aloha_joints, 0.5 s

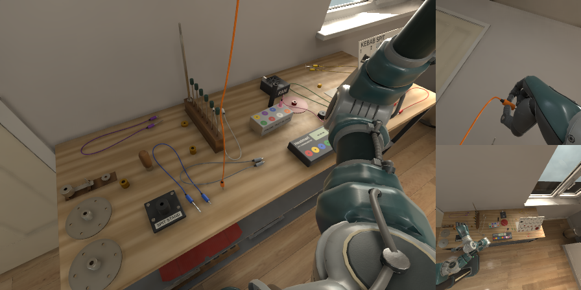R joints 71 54 17 123 76 -89 28, 389 -272 629, 78 39 -49, 50 8 86, 1, tips 18 34 106, 19 55 108, 6 45 63, -10 43 56, -22 41 51. Torso joints 637. Base. Camera 119 -44 595, 57 -33 -76, -51 -86 0
[1.231, 0.946, 0.299, 2.147, 1.324, -1.553, 0.495, 0.01, 0.018, 0.034, 0.106, 0.019, 0.055, 0.108, 0.006, 0.045, 0.063, -0.010, 0.043, 0.056, -0.022, 0.041, 0.051, 0.637, 0.000, 0.000, 0.000]

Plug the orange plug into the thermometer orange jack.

[1.229, 1.013, 0.355, 2.092, 1.364, -1.643, 0.470, 0.00, 0.020, 0.048, 0.100, 0.022, 0.040, 0.097, 0.006, 0.045, 0.063, -0.011, 0.043, 0.056, -0.021, 0.041, 0.052, 0.637, 0.000, 0.000, 0.000]
